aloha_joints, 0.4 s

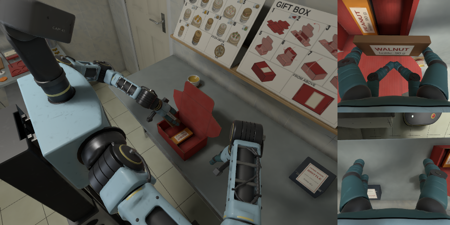R joints 34 86 -34 125 87 -92 -52, 371 -347 1069, 0 0 -100, 0 100 0, 112, tips 19 -66 131, 19 66 131, -19 66 131, -19 -67 131. L joints 45 36 -80 120 17 -86 -9, 442 80 943, 56 0 -83, 0 100 0, 112, tips 19 63 131, 19 -69 129, -19 -5 131, -19 5 131. Torso joints 811. Base. Camera 68 -475 1703, 36 56 -75, 80 -60 -6
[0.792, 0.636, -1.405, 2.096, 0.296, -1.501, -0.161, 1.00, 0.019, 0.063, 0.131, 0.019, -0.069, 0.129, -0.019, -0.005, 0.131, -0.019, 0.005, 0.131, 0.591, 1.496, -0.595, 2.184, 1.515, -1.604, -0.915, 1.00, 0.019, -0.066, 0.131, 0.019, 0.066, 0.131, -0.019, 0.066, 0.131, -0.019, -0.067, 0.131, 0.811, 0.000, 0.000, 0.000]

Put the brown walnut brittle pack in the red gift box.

[0.774, 0.355, -1.465, 1.856, 0.182, -1.518, -0.111, 0.90, 0.019, 0.045, 0.135, 0.019, -0.038, 0.136, -0.019, 0.020, 0.116, -0.019, -0.019, 0.116, 0.591, 1.497, -0.595, 2.184, 1.516, -1.602, -0.915, 1.00, 0.019, -0.066, 0.131, 0.019, 0.066, 0.131, -0.019, 0.066, 0.131, -0.019, -0.066, 0.131, 0.811, 0.000, 0.000, 0.000]
